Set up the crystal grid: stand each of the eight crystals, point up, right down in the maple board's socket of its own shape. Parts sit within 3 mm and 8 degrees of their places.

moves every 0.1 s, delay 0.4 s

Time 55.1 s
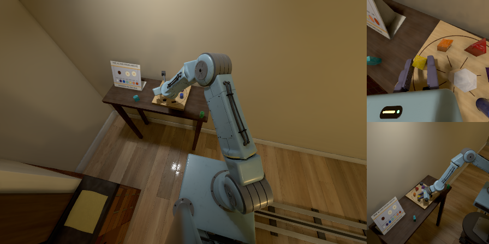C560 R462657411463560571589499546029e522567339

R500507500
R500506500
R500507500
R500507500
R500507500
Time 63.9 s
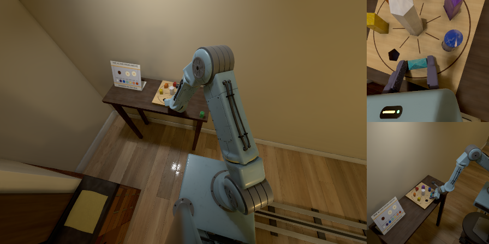C560 R486667391487570570598499519045e519557332

R509474493500507501500
R516484488500509500500
R523494484499512499500
R527498480499515500500
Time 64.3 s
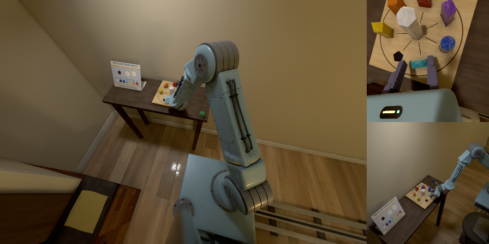C560 R487660391489570571599499517045e520553329

R530499477500517500495
R530499478500518500500
R529500478500518500500
R527500479500518500500
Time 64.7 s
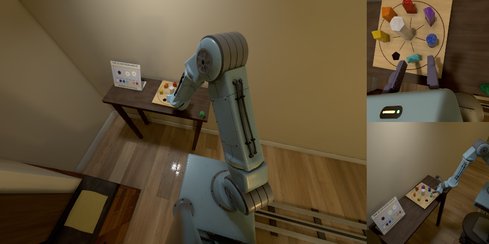C560 R495653385500570571600500501045e521545322

R527500479500518500500
R528500478500518500500
R530500477500518500500
R530499477499518500500
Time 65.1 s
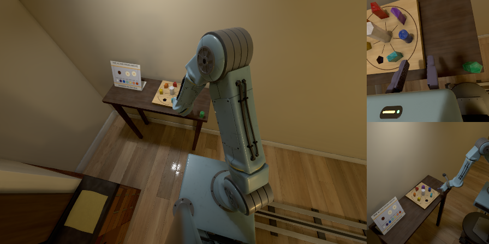C560 R508653375518570569597500475040e520542319

R529500478499516500500
R527503480500514500500
R521507486500510500500
R513511494500507499500
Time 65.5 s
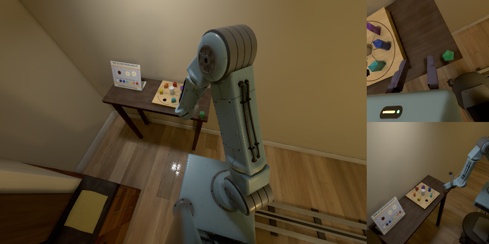C560 R520653366535571562587501450040e521540317

R507511498500505499500
R502506500
hold
hold
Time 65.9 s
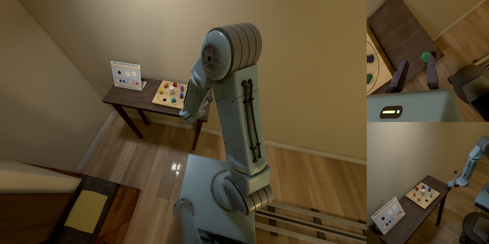C560 R530655358546571554576501435040e523539317

hold
R500508502
R501516504
R503522506
R504523506
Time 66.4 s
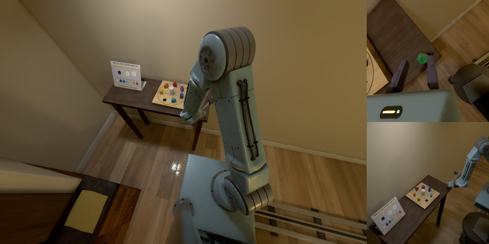C560 R532657358548570552574500432040e522542319

R503519505
R501512503
R500506502
R500502501
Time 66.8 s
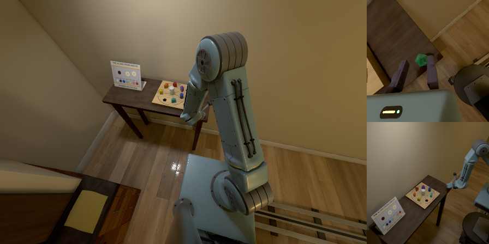C560 R532663360548570552574500432040e520547324

hold
R500500500499501500477
hold
R500500500500500501500
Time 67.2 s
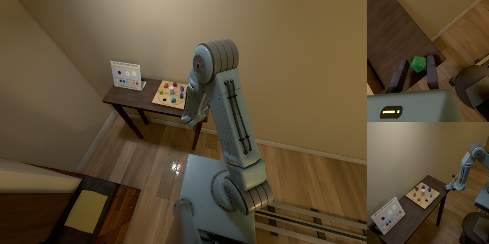C560 R533669361548570552574500433040e519552328

hold
R500499500
hold
hold
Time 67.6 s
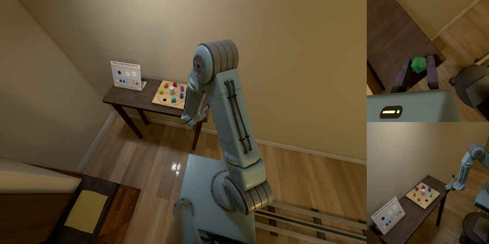C560 R533669361548571551573499432027e519552328

hold
R498492501
R494482503500499500500
R483476508500497500500
